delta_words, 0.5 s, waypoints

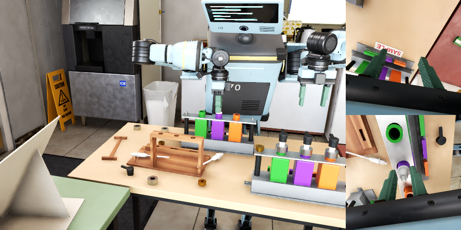R 187 397 1176, 2 100 -1, 26 0 96, 25. L 494 325 1027, 0 100 0, 99 0 -12, 62. Base. Camera 576, 0 34 94, 100 0 0

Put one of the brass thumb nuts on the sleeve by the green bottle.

R up 9 tipaway 0 open 26 L right 0 B500500500
